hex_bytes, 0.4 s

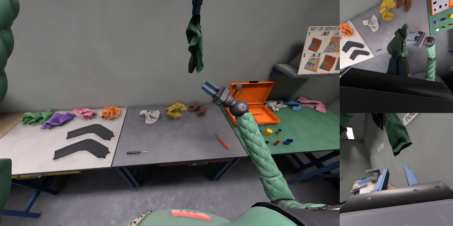R 195 324 545, -78 -36 51, 55 -1 84, 42. L 99 23 574, 0 100 0, 87 0 -50, 3. Base. Head -5 44. Camera 1581, 0 70 71, 100 0 0

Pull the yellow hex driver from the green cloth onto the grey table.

77F8309AD70CAAF72F8E67FE7F1802800800800FB7800800800800800
